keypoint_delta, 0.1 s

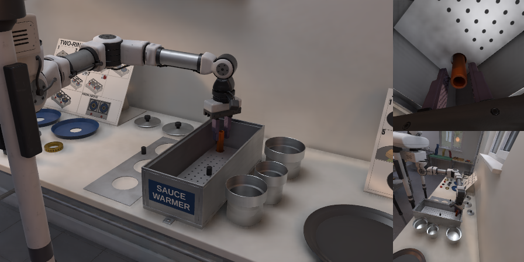R 90 507 1114, 0 100 0, -85 0 -52, 30. Base. Camera 1445, 1 41 91, 100 -2 0

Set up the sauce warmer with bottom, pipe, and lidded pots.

R499472500499500500499500501 B500500500
